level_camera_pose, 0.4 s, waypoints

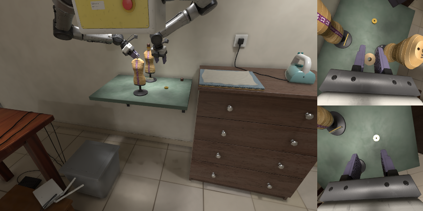R 8 296 1108, 16 93 34, 90 0 -44, 47. L -170 279 1171, 69 72 -4, -6 1 -100, 24. Base. Camera 1340, -1 51 86, 100 3 0
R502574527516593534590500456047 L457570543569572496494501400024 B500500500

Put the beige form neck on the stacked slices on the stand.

L459548525569571486480500402018
